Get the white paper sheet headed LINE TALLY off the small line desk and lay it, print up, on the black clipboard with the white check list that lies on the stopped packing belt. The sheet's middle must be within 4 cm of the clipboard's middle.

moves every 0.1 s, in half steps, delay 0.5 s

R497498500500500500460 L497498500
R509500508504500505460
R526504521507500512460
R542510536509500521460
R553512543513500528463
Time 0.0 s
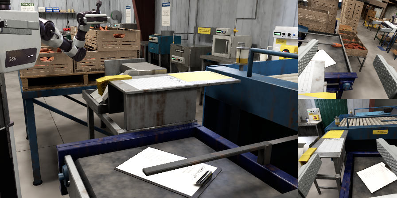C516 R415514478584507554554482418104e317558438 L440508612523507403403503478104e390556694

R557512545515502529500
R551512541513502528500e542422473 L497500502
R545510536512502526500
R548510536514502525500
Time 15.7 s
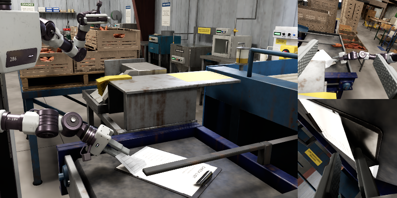C516 R487624480585553504449580533024e365584463 L441509612523507403403503478104e390556694

R491414502500500500540
R493430500500500500540
R493456500500500500540
R494480499500500500540
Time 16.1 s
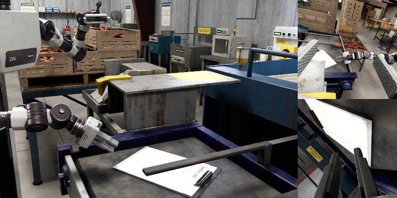C516 R478616483585552503450580533024e356584459 L440508612523507403403503478104e390556694

R497492500500498500540
R499498498500500500536
hold
hold
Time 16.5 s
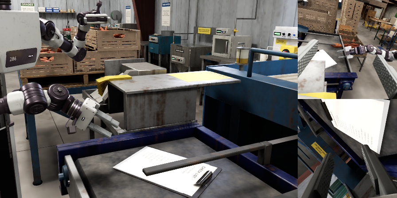C516 R477601483585552503450580533054e358578454 L440508612523507403403503478104e390556694

hold
hold
hold
hold
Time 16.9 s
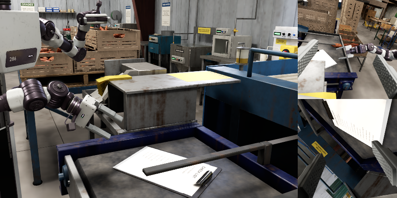C516 R477599483585553503449580533090e359577454 L440508612523507403403503478104e390556694

hold
hold
hold
hold
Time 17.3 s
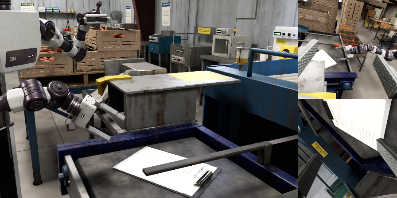C516 R477599483585553503449580533104e359577454 L440508612523507403403503478104e390556694

hold
hold
hold
hold
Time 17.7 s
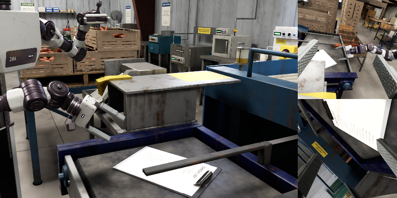C516 R477600483585553503449580533104e359577454 L440508612523507403403503478104e390556694

hold
hold
hold
hold
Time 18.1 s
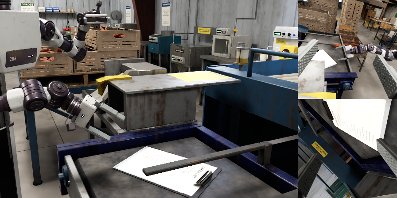C516 R477600483585553503449580533104e359577454 L440508612523507403403503478104e390556694

done
